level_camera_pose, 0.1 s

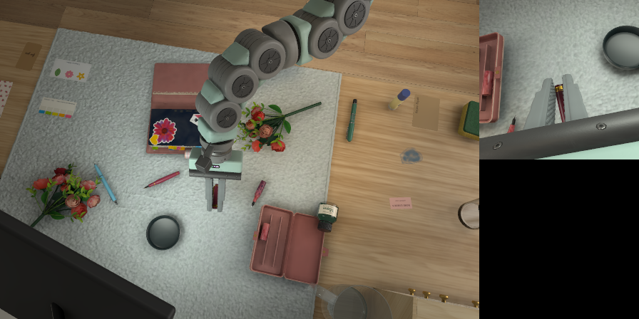R -62 809 117, -7 77 -63, -100 -3 7, 12. Base. Camera 891, -1 96 27, 100 1 0
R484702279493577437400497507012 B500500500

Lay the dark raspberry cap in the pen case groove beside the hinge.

R497702272488573433401495512009
